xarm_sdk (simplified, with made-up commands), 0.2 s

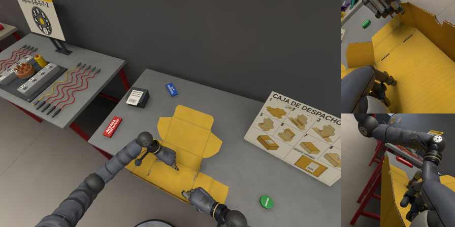R 402 -81 852, -3 43 -90, 23 88 41, 26, tips 17 18 106, 16 75 108, 6 44 74, -10 40 66, -21 39 60. L 514 86 814, 1 -1 -100, 1 100 -1, 69, tips 15 12 122, 15 -101 125, 6 -43 74, -10 -40 66, -21 -39 60. Base. Camera 315 -111 1702, 46 31 -83, 45 -89 -8
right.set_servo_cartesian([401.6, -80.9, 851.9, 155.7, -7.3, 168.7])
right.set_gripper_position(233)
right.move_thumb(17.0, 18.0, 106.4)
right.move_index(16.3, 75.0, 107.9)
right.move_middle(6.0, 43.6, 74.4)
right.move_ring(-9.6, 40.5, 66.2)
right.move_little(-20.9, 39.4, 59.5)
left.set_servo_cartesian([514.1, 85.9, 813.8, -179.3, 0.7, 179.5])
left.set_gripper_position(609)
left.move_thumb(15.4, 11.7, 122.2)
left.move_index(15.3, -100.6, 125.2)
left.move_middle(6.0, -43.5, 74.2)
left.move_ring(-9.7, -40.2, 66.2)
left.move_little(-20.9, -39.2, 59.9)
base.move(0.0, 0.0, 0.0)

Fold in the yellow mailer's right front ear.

right.set_servo_cartesian([421.1, -64.5, 860.1, 151.9, 1.2, 178.4])
right.set_gripper_position(230)
right.move_thumb(17.2, 18.4, 107.0)
right.move_middle(6.0, 44.1, 74.2)
right.move_ring(-9.7, 40.5, 66.5)
right.move_little(-20.7, 38.8, 59.2)
left.set_servo_cartesian([511.5, 88.1, 801.6, -180.0, 0.0, 179.5])
left.set_gripper_position(478)
left.move_thumb(18.5, 8.8, 122.8)
left.move_index(17.3, -91.5, 127.4)
left.move_middle(6.1, -43.5, 74.3)
left.move_little(-20.7, -38.8, 59.2)
